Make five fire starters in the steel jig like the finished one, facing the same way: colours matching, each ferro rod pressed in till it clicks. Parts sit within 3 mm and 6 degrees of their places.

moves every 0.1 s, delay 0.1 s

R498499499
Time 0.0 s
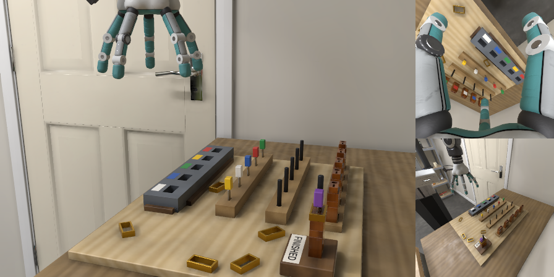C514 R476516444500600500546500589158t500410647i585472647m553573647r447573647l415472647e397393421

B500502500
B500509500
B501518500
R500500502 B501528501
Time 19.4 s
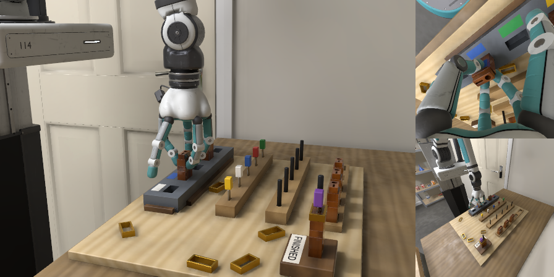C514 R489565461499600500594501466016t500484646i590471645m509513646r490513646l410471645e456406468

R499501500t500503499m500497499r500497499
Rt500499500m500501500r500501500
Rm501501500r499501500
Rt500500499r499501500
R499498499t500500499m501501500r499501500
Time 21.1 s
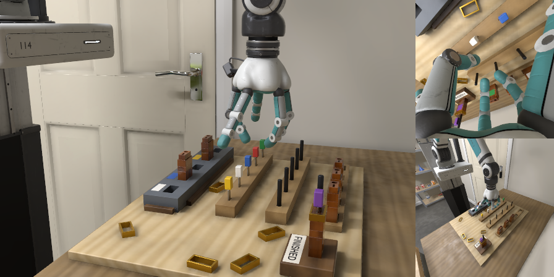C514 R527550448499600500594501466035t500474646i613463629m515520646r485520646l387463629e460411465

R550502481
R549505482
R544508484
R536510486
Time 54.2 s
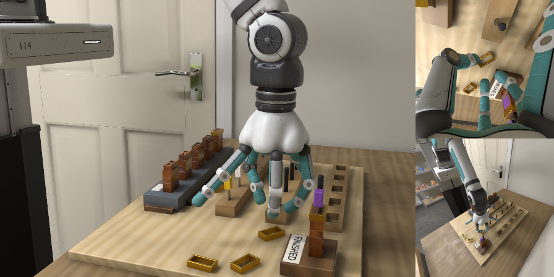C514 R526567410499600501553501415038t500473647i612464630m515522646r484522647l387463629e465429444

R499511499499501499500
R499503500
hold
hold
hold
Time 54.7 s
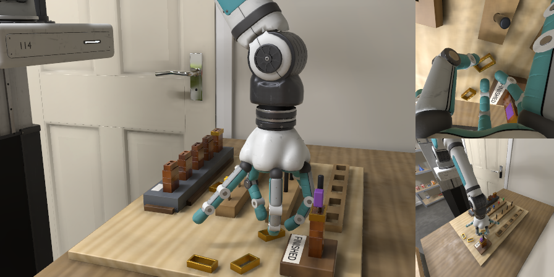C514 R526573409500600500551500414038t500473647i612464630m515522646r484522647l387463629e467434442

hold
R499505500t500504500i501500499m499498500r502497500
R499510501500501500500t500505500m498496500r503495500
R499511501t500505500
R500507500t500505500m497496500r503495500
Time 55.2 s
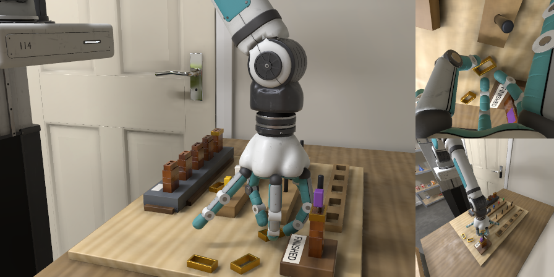C514 R526576409500600500551500414031t500477647i611464631m514520646r486519647l387463629e468436442

Rt500505500m497496500r504495500
Rt500505500r504495500
Rt500505500m497496500r505495499
Rt500500499m498498500r502499499
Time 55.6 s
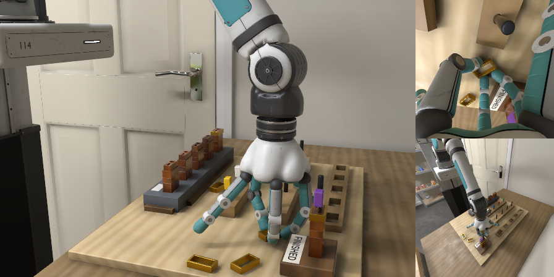C514 R526577409500600499550499414023t500481647i611464631m512516647r488515648l387463629e468437441

Rt500504497i501499499m498498498r504496497l501501501
R499499501t500507496i498500502m498496497r505494496l504502504
R498489501500499500500i495501504l507502506
R498476503500498500500i494502505r503494497
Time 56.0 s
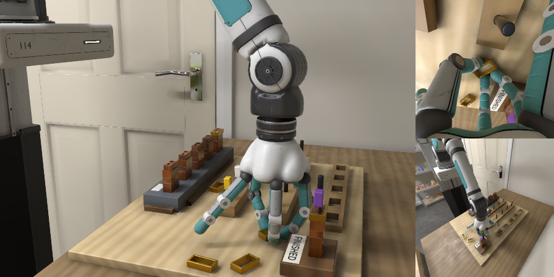C514 R526577409500600499551500414020t500482647i610464632m511515646r490515647l389464631e468437441

R495464512500496500500i494502505l506502505
R492459522500493500500i494502505r502494497l506502505
R489464535500490500500l506502504
R486473544501489500500i498501501l503501502
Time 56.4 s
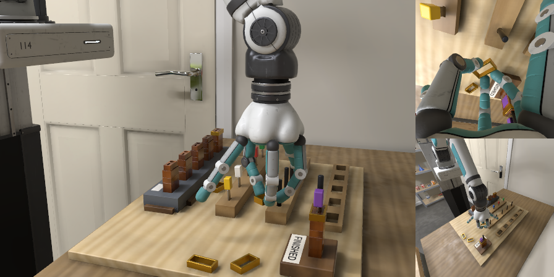C514 R525564414500600499556499417020t500482647i604466637m511515646r490515647l395466636e464425446

R484482550501488500500
R483488552500487500500r502494497l503501502
R483492553500486501500
R483495553501486501500
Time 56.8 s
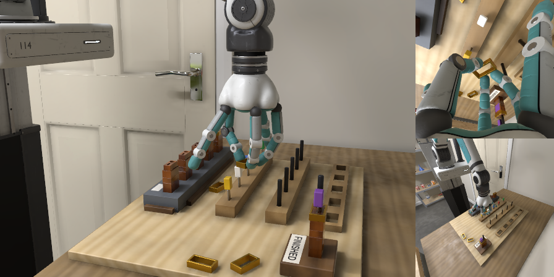C514 R517556438500600499572499430020t500482647i598468641m510515646r490514647l400467640e459413458

R483497553501486500500
R482498553501486500500m500496499r501494498l502501501
R482498554501486500500
R483497554501487500500
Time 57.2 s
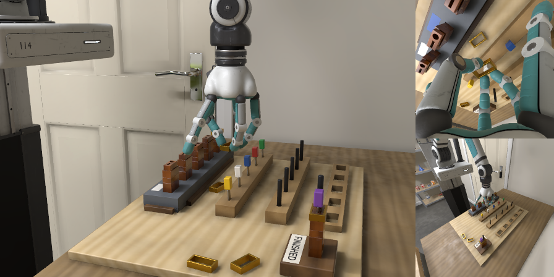C514 R510555461500600499585499447020t500482647i597468642m511515646r489514647l403469642e457407469

R483497553500488500500l502501501
R483498552500489500500
R484498547501491500500
R487499540501494500500
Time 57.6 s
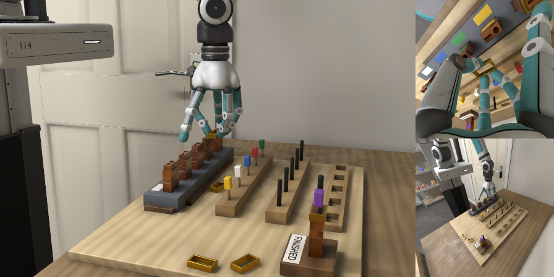C514 R504554481500600499592499461020t500482647i597468642m511515646r489514647l405469642e454403481

R491502527501496500500
R494505516
R496504506
R498501501
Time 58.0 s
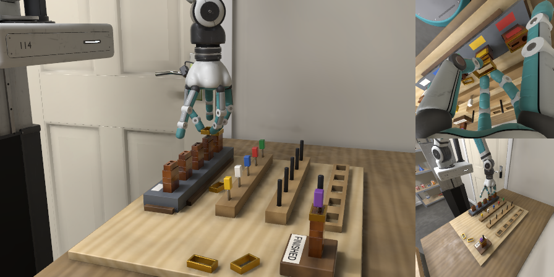C514 R501555494500600499594499467020t500482647i597468642m511515646r489514647l405470642e453403488

hold
hold
R499501499500499501500m500496498r500493497l501500501
R499502499499498502500
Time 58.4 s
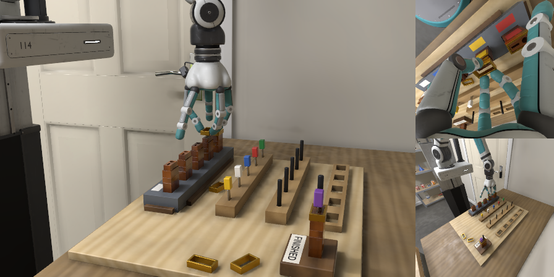C514 R500556494500600500594500467020t500482647i597468642m511515646r489514647l405470643e453403488

R499502499
R499502500m501496499l500500499
R499502499
R499503499
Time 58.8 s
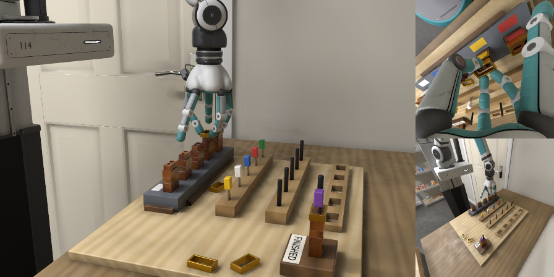C514 R500557494498600499595501469020t500481647i597468642m511515646r489514647l406470643e454404489

R499505500l501500500
R498506500
R498504500
hold
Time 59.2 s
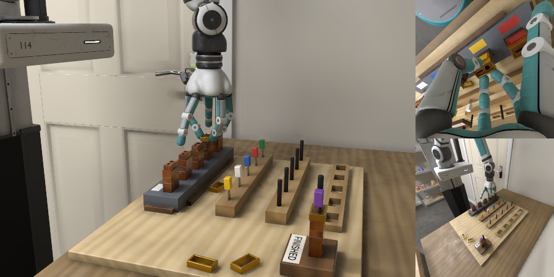C514 R500560494498600499595501469020t500481647i597468642m511515646r489514647l407470643e456406489

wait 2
R499499499
Rt500504498i502499498m501498499r500497499
Rt500501500i501500500m500499500r501500500
R499500500t500499500m500501500r500501500
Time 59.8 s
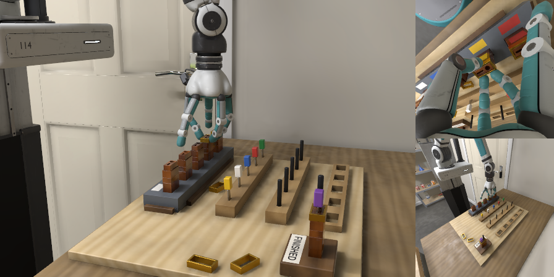C514 R500560494498600499595501469021t500481647i596469642m511515646r489514647l407470643e456406489

Rm501501500r499500500
Rt500499500m501501500r498500500
Rt500499500m502501500r498501500l499500499
R498495497500499500500t500495499i501499499m503504500r496505499l498499499
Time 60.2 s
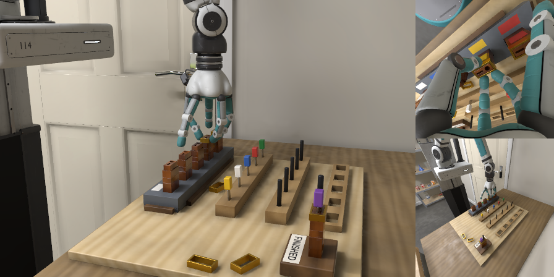C514 R500560494498600499595501469024t500479647i598468641m511516646r488515648l407470643e457406489

R498487493500498500500t500493499i508497494m505506500r496507499l489496494
R499484481500496500500i510497493m504505500l487496492
R498488465500492500500t500497500i511497491m502503500l489496492
R498493453500488500500l490497492
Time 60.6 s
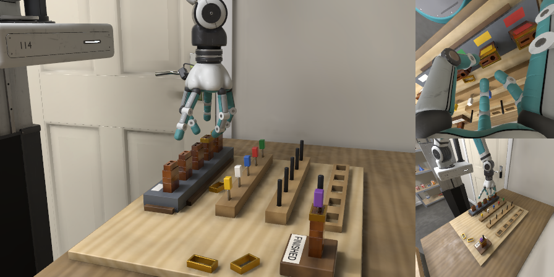C514 R500556488498600499596501473037t500473647i606466636m516521646r484521646l397466637e454403487

R498496449500485500500i506498494
R498498448500483499500l495499496
R498498447500481499500t500501500
R497498446499479500500
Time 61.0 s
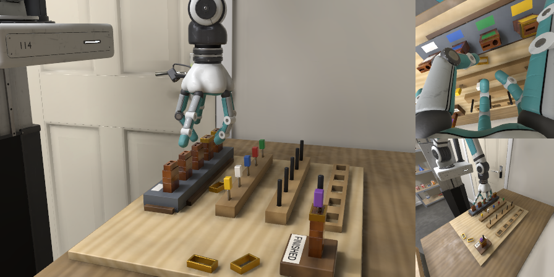C514 R500554467499600499600501496039t500472647i608465634m516522646r484522647l389464630e452402475

R498499447499478500500l499499499
R498499447499478500500
R498499447500477500500
R498499447500476500500
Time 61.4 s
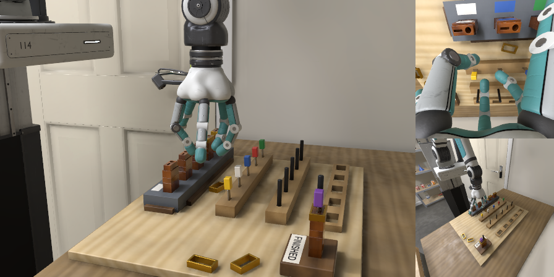C514 R500554444499600499596501528038t500473647i608465634m516522646r484522647l387463629e451403463

R498500447499476500500
R498500447499477500500
R498500447500478500500
R497503447500478499500
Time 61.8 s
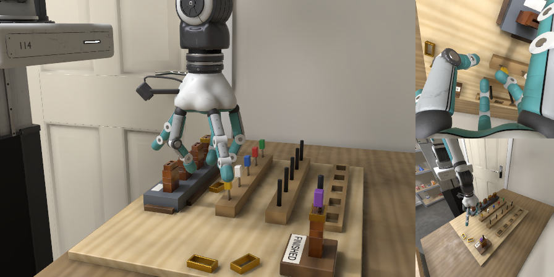C514 R499554424500600499583501556038t500473647i608465633m516522646r484522647l387463629e450407452

R498506447500479499500
R498512449499481500500
R498518452499482500500
R498524460499485500500
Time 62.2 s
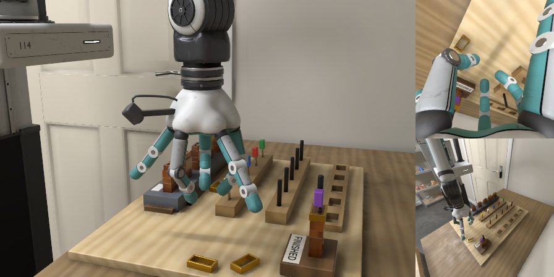C514 R499559399500600500559500580038t500473647i608465633m516522646r484522647l387463629e450414440

R498528471500488500500
R499528483500491500500
R499524493499495500500
R499515498499498499500
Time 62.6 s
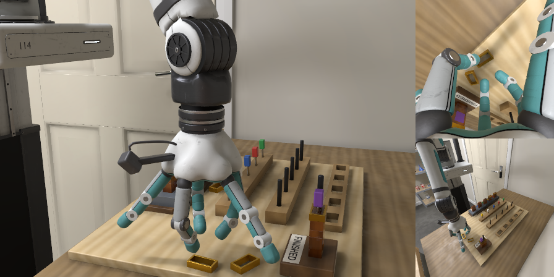C514 R499570387500600501545500589038t500473647i608465633m516522646r484522647l387463629e453426430

R499506501499499499500
hold
hold
hold
